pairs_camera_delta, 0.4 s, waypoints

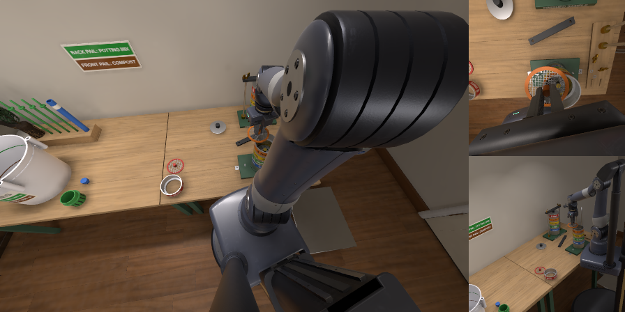R 99 -102 628, -1 48 87, 93 -32 18, 14. Base. Head -23 61. Camera 1555, 0 -49 -87

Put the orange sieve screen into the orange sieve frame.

position x=+38 y=+32 z=-6 rotation rx=-0.1 ry=+0.4 rz=-0.4 grip=-7
